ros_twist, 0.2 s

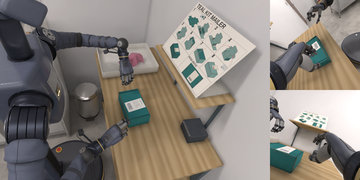R 389 -112 160, 74 48 -47, 53 1 85, 50, tips 15 14 124, 24 79 125, 6 79 125, -10 40 66, -22 39 60. L 455 196 172, -3 -2 -100, -6 100 -2, 34, tips 15 -22 125, 21 -71 125, 4 -72 125, -12 -72 121, -27 -74 109. Base. Camera 258 -550 920, 24 64 -73, 96 -27 9

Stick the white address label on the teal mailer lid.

right_twist: {linear: {x: 0.000, y: 0.000, z: 0.000}, angular: {x: 0.00, y: 0.00, z: 0.00}}
right_gripper: {position: 0.050}
right_thumb: {thumb_x: 0.000, thumb_y: 0.000, thumb_z: 0.000}
right_index: {index_x: 0.000, index_y: 0.000, index_z: 0.000}
right_middle: {middle_x: 0.000, middle_y: 0.000, middle_z: 0.000}
right_ring: {ring_x: 0.000, ring_y: 0.000, ring_z: 0.000}
right_little: {little_x: 0.000, little_y: 0.000, little_z: 0.000}
left_twist: {linear: {x: -0.004, y: 0.069, z: 0.020}, angular: {x: 0.00, y: 0.00, z: 0.00}}
left_gripper: {position: 0.035}
left_thumb: {thumb_x: 0.000, thumb_y: 0.000, thumb_z: 0.000}
left_index: {index_x: 0.000, index_y: 0.000, index_z: 0.000}
left_middle: {middle_x: 0.000, middle_y: 0.000, middle_z: 0.000}
left_ring: {ring_x: 0.000, ring_y: 0.000, ring_z: 0.000}
left_little: {little_x: 0.000, little_y: 0.000, little_z: 0.000}
cmd_vel: {linear: {x: 0.000, y: 0.000}, angular: {z: 0.00}}
